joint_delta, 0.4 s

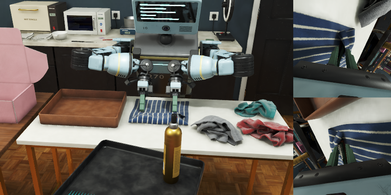R joints 138 30 -99 138 57 -93 19, 459 -94 842, 64 0 -77, -77 0 -64, 22. L joints 138 23 -98 133 58 -94 21, 463 60 845, 64 1 -77, 77 0 64, 22. Torso joints 259. Base. Camera 1674 38 1477, -90 -8 -43, -9 100 1

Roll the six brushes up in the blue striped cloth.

R495517552445669534423503 L490518550443658534420503 T505 B500500500
